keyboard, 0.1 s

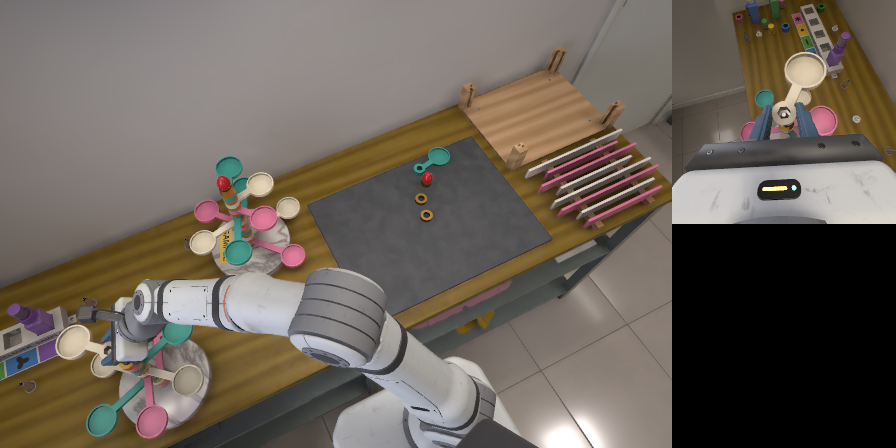R -477 878 224, -69 71 -17, -24 0 97, 33. Base. Camera 1193, -4 87 48, 100 5 0

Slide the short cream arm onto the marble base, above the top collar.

> f6 x5
